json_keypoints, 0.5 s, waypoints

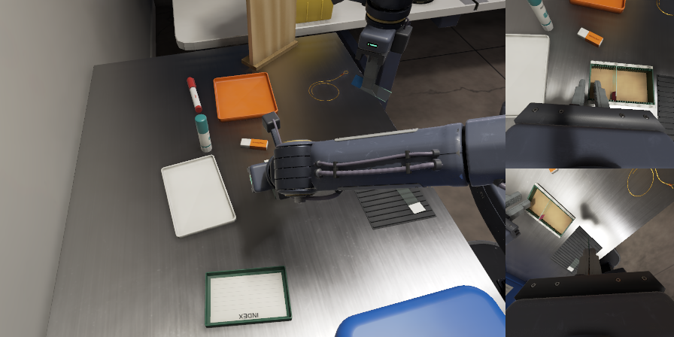R 412 -225 187, 1 -1 -100, -57 -82 0, 0. L 611 -139 41, 9 -61 -79, -99 -14 0, 16. Camera 675 341 627, -4 -65 -76, -99 11 -4
{"right": {"points": [410.8, -223.1, 307.2, 418.1, -216.3, 187.2, 406.7, -232.8, 187.3]}, "left": {"points": [600.4, -65.6, 136.0, 593.0, -141.3, 41.4, 628.8, -136.3, 41.5]}}

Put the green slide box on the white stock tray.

{"right": {"points": [410.7, -223.2, 307.2, 418.1, -216.2, 187.2, 406.5, -232.8, 187.3]}, "left": {"points": [600.5, -65.6, 116.2, 593.0, -141.2, 21.6, 628.8, -136.2, 21.7]}}
